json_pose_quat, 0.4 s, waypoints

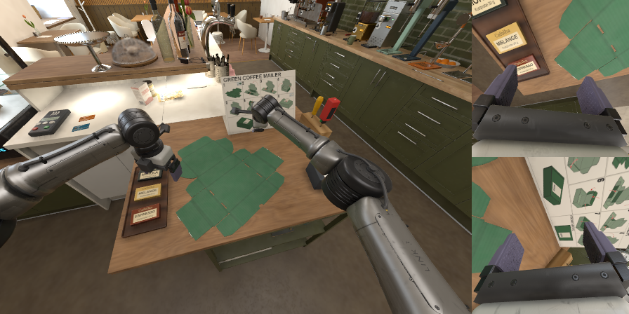R 824 -141 1083, 71 0 -71, 71 0 71, 94. L 555 206 1090, 1 3 -100, -34 -94 -3, 94. Base. Head -4 49. Camera 238 -6 1499, 66 -5 -75, -7 -100 0
{"right": {"position": [0.824, -0.141, 1.083], "rotation": [0.270, 0.653, 0.654, 0.270], "gripper": 0.094}, "left": {"position": [0.555, 0.206, 1.090], "rotation": [0.014, -0.985, 0.170, -0.002], "gripper": 0.094}, "base": [0.000, 0.000, 0.000], "head": [-0.074, 0.848]}

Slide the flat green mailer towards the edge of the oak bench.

{"right": {"position": [0.824, -0.141, 1.082]}, "left": {"position": [0.558, 0.189, 1.080], "rotation": [-0.002, -0.984, 0.177, -0.001]}}
